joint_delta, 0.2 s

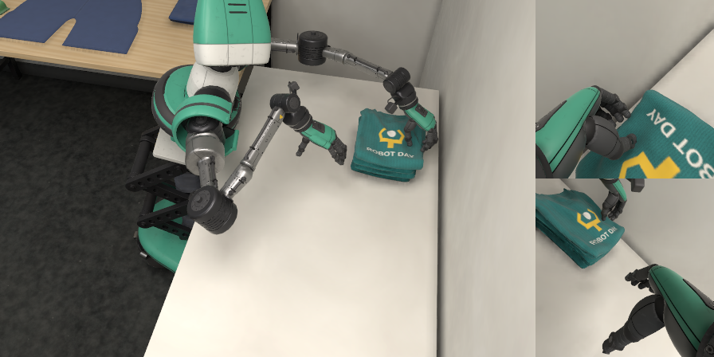R joints 116 83 -64 141 86 -91 57, 420 -233 170, 0 0 -100, 100 0 0, 96, tips 15 -12 123, 21 106 124, 4 106 125, -12 107 122, -28 101 104. L joints 108 -1 -77 46 69 -63 27, 722 -96 91, -1 -8 -100, -92 38 -2, 28, tips 15 -27 124, 21 -69 125, 5 -71 126, -13 -65 121, -27 -69 109. Torso joints 119. Base. Camera 349 -1288 1268, -5 65 -75, 100 7 0

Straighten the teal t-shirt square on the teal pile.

Rt500500500i500500500m500500500r500500500l499503498 L519508486511518497506533t500520500i500484500m500485499r500484501l500482500 B500500500
